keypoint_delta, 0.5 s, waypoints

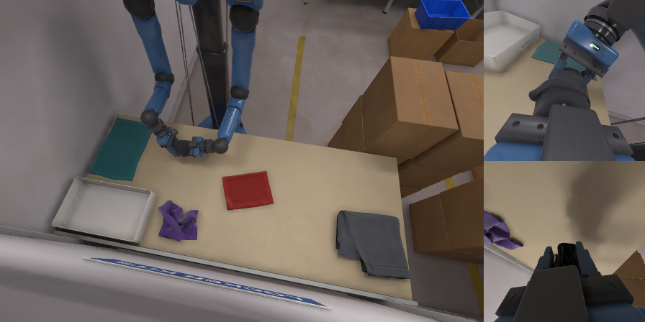R -327 1058 543, 39 87 -30, 22 23 95, 45. L -304 1030 544, -93 34 14, 10 -13 99, 8. Base. Camera 1186, 0 91 42, 100 0 0

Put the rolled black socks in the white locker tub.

R500500500501501505498498495 L500500500500500497501499505 B500500500
